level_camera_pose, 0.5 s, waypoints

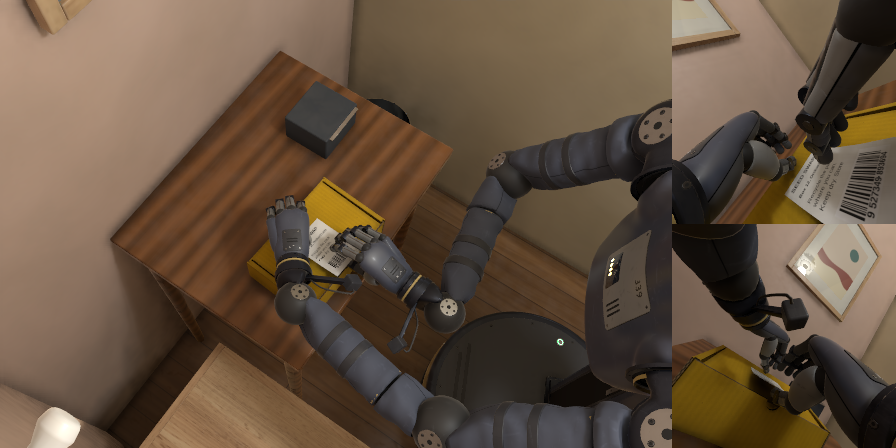R 47 1154 470, -64 57 50, -45 -82 35, 26, tips 14 22 124, 20 64 125, 4 64 125, -12 65 121, -28 66 109. L -39 1164 548, -6 79 61, 8 62 -78, 12, tips 17 -34 125, 21 -60 125, 4 -60 125, -12 -61 122, -28 -63 110. Base. Camera 1264, 3 91 42, 100 -3 0
R512788368436557550455418535026t500500500i500500500m500500500r500500500l500500500 L490791387494579561508562422012t500500500i500500500m500500500r500500500l500500500 B500500500

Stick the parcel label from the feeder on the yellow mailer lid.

R527792373440569540446428544041t500492500i500507500m501507500r500507500l500507500 L490793387494579561508562422027t495515502r500501500
